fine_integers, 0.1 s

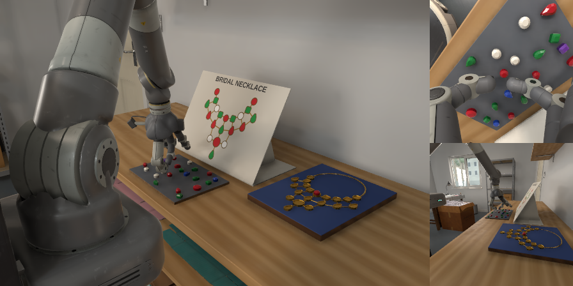R 467 390 846, 5 4 -100, 80 60 7, 15, tips 0 -20 158, 30 119 162, 0 18 160, -30 122 159. Camera -102 -517 1324, 60 71 -36, 76 -65 -3
46736,38979,84579,13905,27791,877,1504,0,-2043,15779,3034,11867,16222,0,1791,16016,-3034,12206,15939

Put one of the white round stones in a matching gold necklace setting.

45599,44308,84312,13623,27933,939,1470,0,-2055,15772,3034,12422,15662,0,1803,16007,-3034,12517,15638
